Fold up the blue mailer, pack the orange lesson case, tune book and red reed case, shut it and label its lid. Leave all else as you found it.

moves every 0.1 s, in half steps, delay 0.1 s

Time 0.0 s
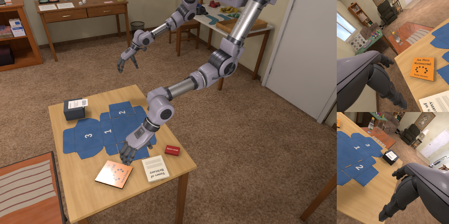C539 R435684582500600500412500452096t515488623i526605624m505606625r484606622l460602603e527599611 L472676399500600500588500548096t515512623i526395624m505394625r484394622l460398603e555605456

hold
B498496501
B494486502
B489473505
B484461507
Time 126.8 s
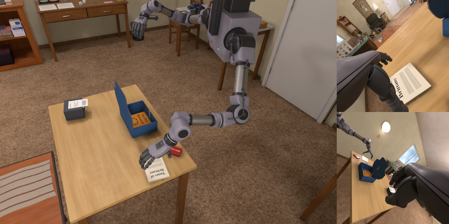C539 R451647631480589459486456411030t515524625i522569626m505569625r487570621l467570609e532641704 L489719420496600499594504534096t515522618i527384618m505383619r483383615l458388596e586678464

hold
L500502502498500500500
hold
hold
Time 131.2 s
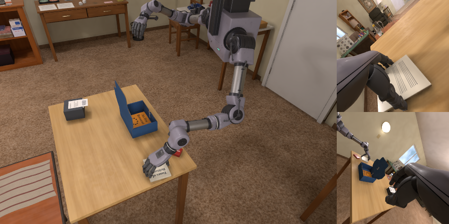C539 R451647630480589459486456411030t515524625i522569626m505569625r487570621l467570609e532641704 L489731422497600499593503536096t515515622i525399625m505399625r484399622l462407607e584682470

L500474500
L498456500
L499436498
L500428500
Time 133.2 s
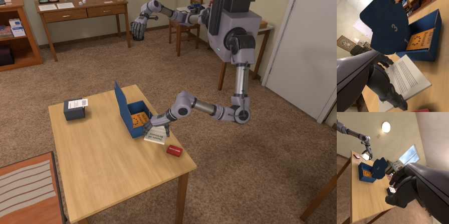C539 R451647631480589459486456411030t515524625i522569626m505569625r487570621l467570609e531641703 L487706461486598488596511476096t516514622i525399625m505399625r484399622l462407607e593685474

L478490577493534503500
L474492576493534504500
L472492576493534504500
L471494573491534502500
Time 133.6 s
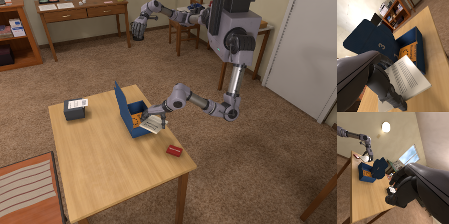C539 R451647631480589459486456411030t515524625i522569626m505569625r487570621l467570609e531641703 L482704480479597485585511449096t515515622i525399626m505399625r484399622l462407607e581694492

L467496572491534502500
L463496569493534504500t500484503
L461496569493534504500
L460498567491534502500
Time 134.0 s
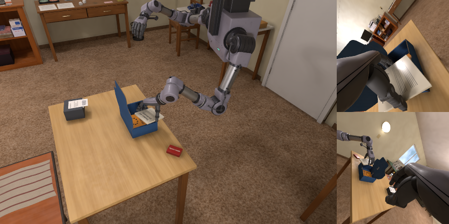C539 R451647631480589459486456411030t515524625i522569626m505569625r487570621l467570609e531641703 L474703495473595485569509428096t515515622i525399626m505400625r484399622l462407607e568695508

L458498566491534502500
L454498567491534504500
L457498560493532504500
L473498537495520503500
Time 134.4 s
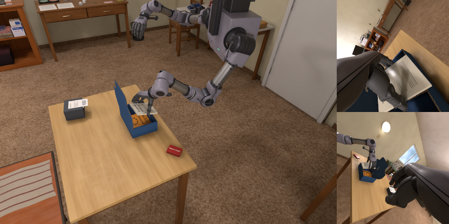C539 R451647631480589459486456411030t515524625i522569626m505569625r487570621l467570609e531641703 L464703510467593487548505412096t515515622i525399626m505400625r484399622l462407607e555691522

L491498510
hold
hold
L479524491499500498500
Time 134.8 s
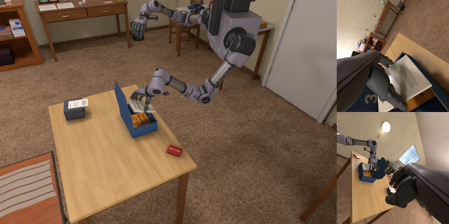C539 R451647630480589459486456411030t515524625i522569626m505569625r487570621l467570609e531641703 L463703511466593487545504411096t515515622i525399626m505400625r484399622l462407607e554690523

L463550483499502496500
L467558484503502488500
L480562489508500481500
L489560495514500476500
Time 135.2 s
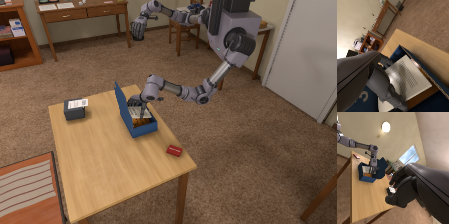C539 R451647631480589459486456411030t515524625i522569626m505569625r487570621l467570609e532641704 L456715508474596490545502411096t515515622i525399626m505400625r484399622l462407607e549688518

L493556494515500471500
L491544494515500471500
L491536496514500475500t499489502i499512502m500508500r500503501
L497518497508500485500t500496501i500504501m500503500r500501500
